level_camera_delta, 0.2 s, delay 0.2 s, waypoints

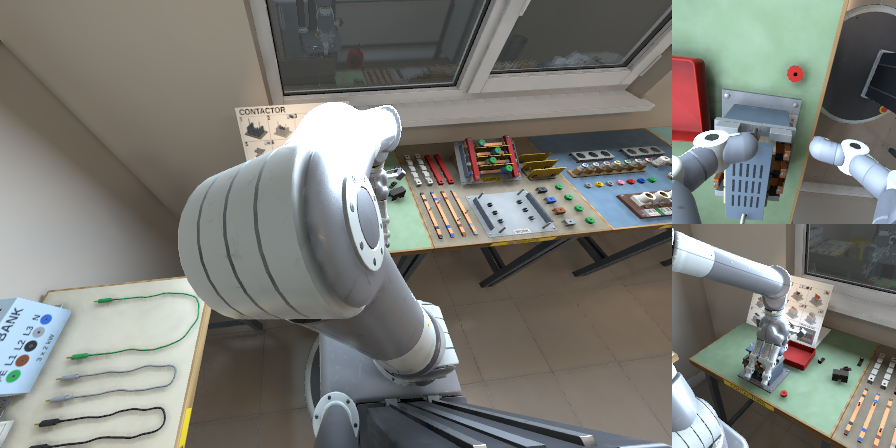R 83 555 418, -1 100 -2, 21 -2 -98, 45, tips 0 -35 158, 30 123 159, 0 33 160, -30 123 159. Base. Head -3 56. Camera 702, 0 83 56, 100 0 0

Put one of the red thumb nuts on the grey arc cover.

R543569489502488499493t500504500i500502498m500496499r500502499
